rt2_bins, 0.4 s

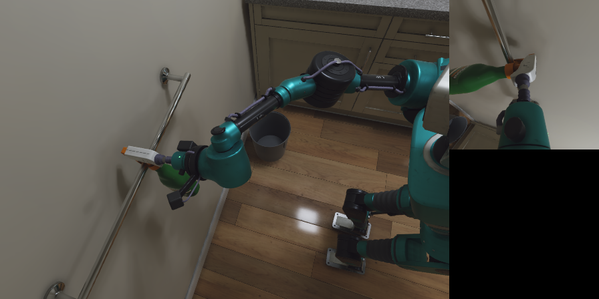R 630 166 1175, 95 5 -31, 31 0 95, 0. Camera 331 323 1710, 27 -36 -89, -93 -32 -16

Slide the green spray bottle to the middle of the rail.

0 128 150 128 128 128 128 255
